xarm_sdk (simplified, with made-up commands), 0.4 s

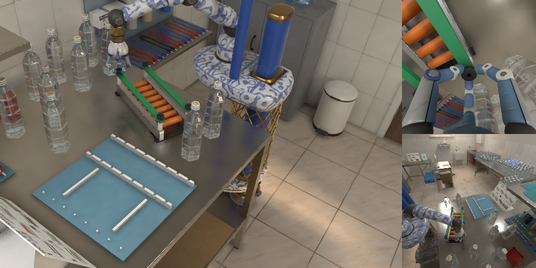R 336 526 136, 0 1 -100, 98 21 0, 23, tips 0 -19 146, 17 11 146, -17 10 146. Base. Camera -821 1690 1200, 38 -65 -66, -82 -57 9
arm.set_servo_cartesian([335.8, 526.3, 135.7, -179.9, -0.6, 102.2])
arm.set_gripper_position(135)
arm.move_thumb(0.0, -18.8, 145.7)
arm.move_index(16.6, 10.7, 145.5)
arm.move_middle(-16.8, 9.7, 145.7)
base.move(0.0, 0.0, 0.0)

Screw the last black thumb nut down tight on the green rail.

arm.set_servo_cartesian([334.4, 527.9, 136.1, -179.4, -0.7, 50.6])
arm.set_gripper_position(48)
arm.move_thumb(0.0, -2.0, 137.7)
arm.move_index(-2.3, -1.3, 134.5)
arm.move_middle(4.2, -4.3, 132.8)
base.move(0.0, 0.1, 0.0)
